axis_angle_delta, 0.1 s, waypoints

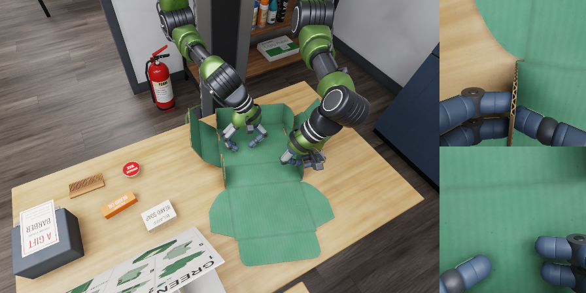R 550 -42 845, 35 -7 -93, -3 -100 7, 35, tips 0 -25 127, 12 25 130, -12 29 129. L 655 103 886, 1 17 -98, -3 -98 -17, 0, tips 0 7 128, 12 -7 130, -12 -8 130. Base. Camera 991 -194 1517, -56 10 -82, 15 99 1

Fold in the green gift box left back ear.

right position: -0.1 0.0 0.0; rotation: -0.44 0.84 -0.33 0.5; gripper: 3.5; thumb: 0.0 -0.1 0.1; index: 0.0 0.0 0.1; middle: 0.0 -0.1 0.1
left position: -0.1 -0.1 -0.1; rotation: -0.99 0.08 0.11 0.5; thumb: 0.0 -1.6 -1.3; index: 0.0 1.3 -0.9; middle: 0.0 1.4 -0.9
base: 0.0 0.0 0.0
